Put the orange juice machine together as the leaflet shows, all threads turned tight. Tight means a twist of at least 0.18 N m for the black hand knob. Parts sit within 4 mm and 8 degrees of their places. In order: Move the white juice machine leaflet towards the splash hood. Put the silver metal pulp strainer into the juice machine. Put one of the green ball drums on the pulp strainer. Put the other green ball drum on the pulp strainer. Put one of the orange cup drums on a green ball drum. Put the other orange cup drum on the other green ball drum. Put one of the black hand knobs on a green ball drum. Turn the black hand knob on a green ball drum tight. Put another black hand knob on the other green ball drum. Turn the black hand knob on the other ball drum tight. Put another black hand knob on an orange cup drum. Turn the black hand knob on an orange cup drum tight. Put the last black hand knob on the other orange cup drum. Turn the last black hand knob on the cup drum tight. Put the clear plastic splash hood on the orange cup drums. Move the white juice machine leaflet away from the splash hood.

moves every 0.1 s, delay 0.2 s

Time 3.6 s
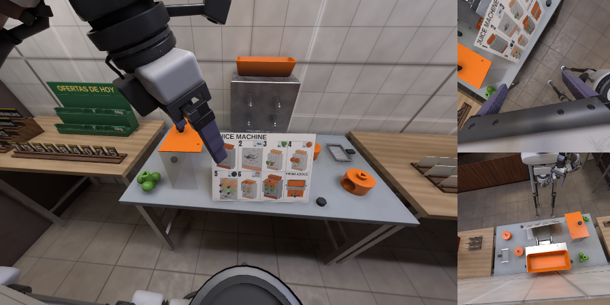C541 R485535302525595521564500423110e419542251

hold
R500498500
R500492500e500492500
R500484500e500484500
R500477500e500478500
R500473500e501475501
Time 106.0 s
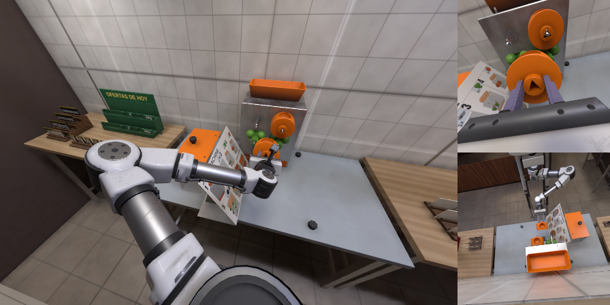C541 R535604373525527593597500474039e436556304

R491487533511500498500
R503494536
R506497528502500500500
R504497515
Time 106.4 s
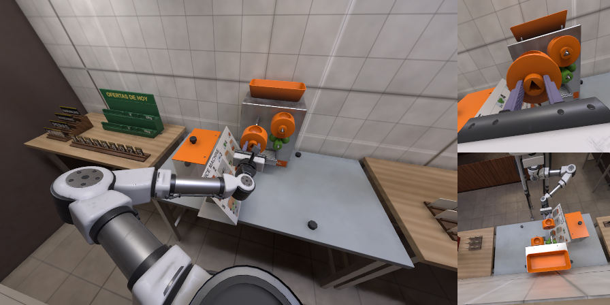C541 R523595382526501597597503474039e429564296

hold
hold
hold
hold
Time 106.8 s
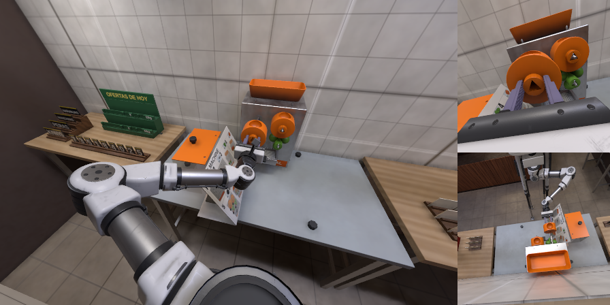C541 R524595388526501597597503474039e430564299

hold
R501499500
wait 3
R501498502502500499500
R502498507503501499500
R503499511
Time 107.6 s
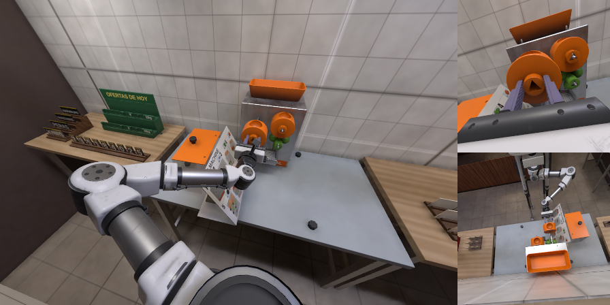C541 R525595388526501597597503474039e430564299

R503500511502500499500
R503499510
R502499509
R502499509
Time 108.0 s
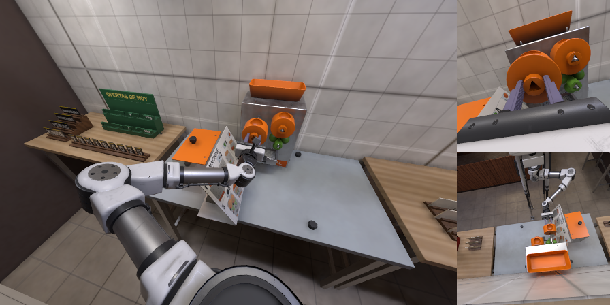C541 R526595392526498596596503474039e432567301

R502499509
R503498510
R503498509
R503499509
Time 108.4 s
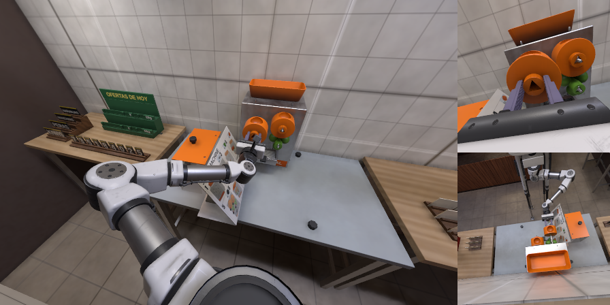C541 R527595396526498596596503474039e434567304

R502499509
R502498508
hold
hold
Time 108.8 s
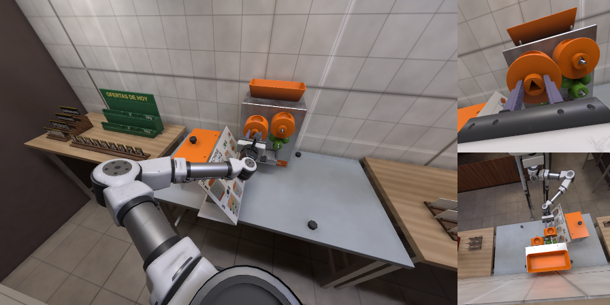C541 R528595400526498596596503474040e435568305

hold
R501499504
R504498513
R506498520
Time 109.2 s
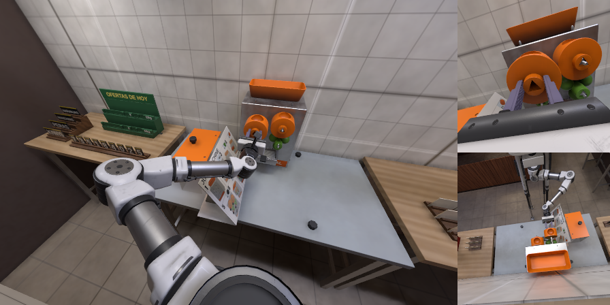C541 R528595401526498596596503474039e436568306

R506498522
R506498522
R506498521
R506498517
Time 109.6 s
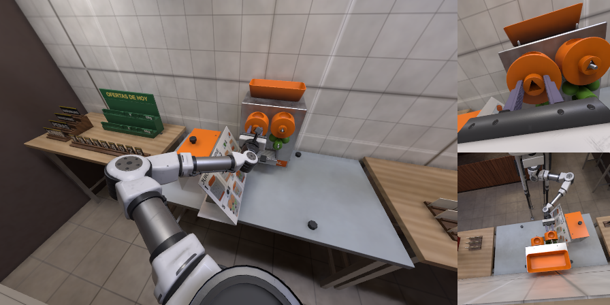C541 R530595409526498596596503474040e440569310

R504498512
R503497508
R502497507
R502497505
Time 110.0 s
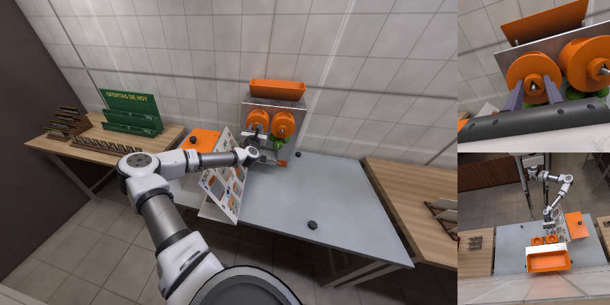C541 R532595415526498597597503474039e443569313

hold
hold
R501498501501501500529
R500498500
hold
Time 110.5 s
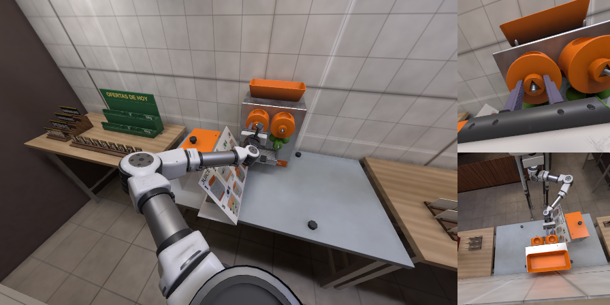C541 R532595416526498597597503474039e443570314

hold
hold
hold
hold
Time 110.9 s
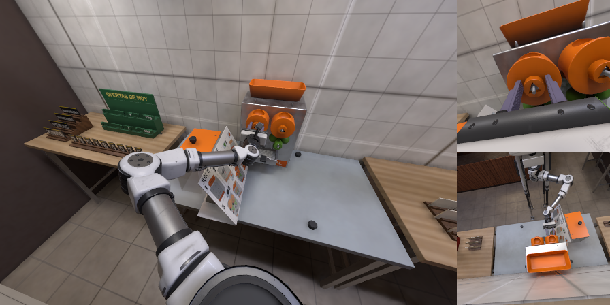C541 R532594416527498596596503473053e443570313

hold
hold
hold
hold
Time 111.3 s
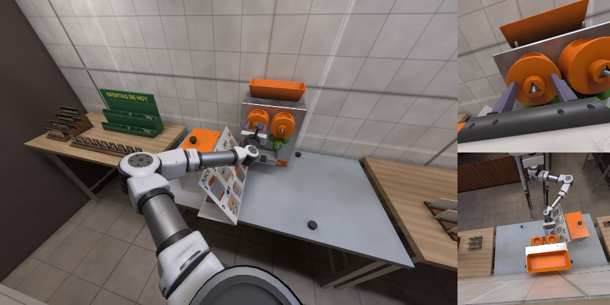C541 R532594416527498596596503473068e443570313

R498500492
R496500482
R493500471
R494503465500501501503
R504514461496502504500
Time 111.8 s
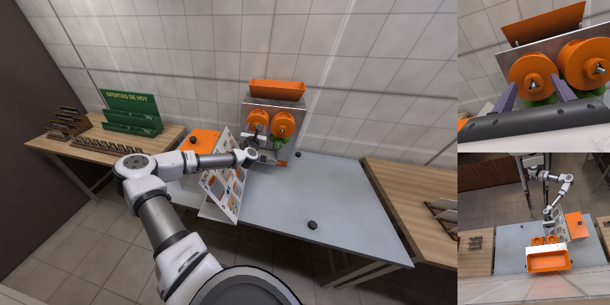C541 R531594411527498596596503473068e441570312

R518525460491503508500
R529533460487504510500
R533536462486505511503
R533537463486505511500
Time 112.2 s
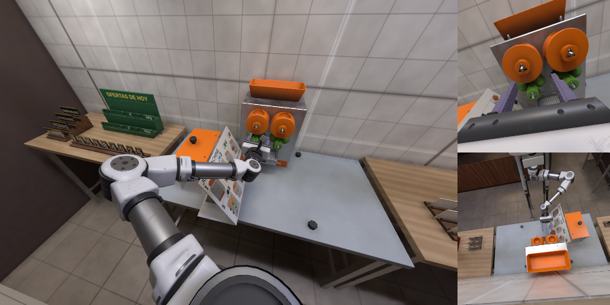C541 R535601395530507595595507470071e438567308

R533537463486506511500e528482519
R534537463486506511500e532483521
R534537462485507511500e532488520
R533537462485507511500
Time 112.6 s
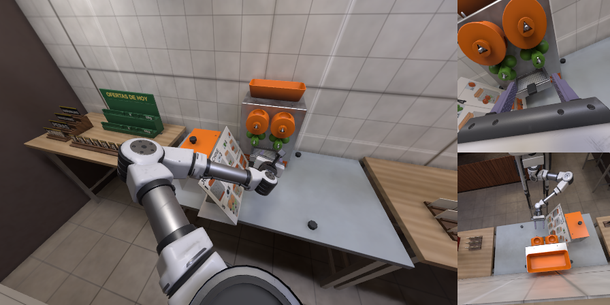C541 R548616379534531589590515460071e446560314

R533536462486507511500
R533536462486508511500
R533536461486508510500
R533536461486508509500
